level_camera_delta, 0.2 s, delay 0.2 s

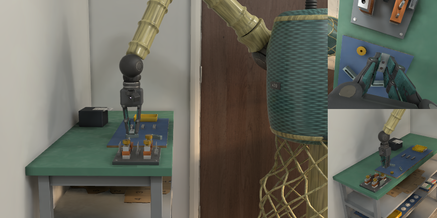R -117 327 1613, 1 100 0, -100 1 3, 18. Camera 394, 0 16 99, 100 0 0

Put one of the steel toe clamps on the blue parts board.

R501535514501500500494
